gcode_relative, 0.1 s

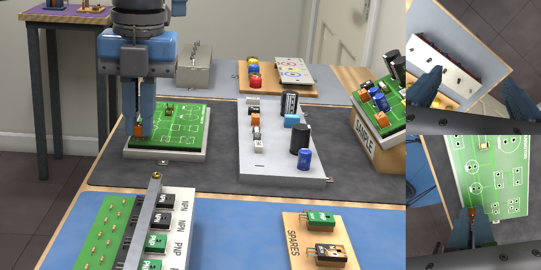R 357 -256 39, 0 0 -100, 86 -50 0, 11. L 561 119 129, 0 0 -100, 0 100 0, 94. Base. Camera 120 -878 298, 44 82 -38, 89 -46 4

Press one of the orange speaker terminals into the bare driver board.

T1 G91 G1 X-0.1 Y-0.2 Z-3.5 A-0.1 B0.1 C0.2 S0.1
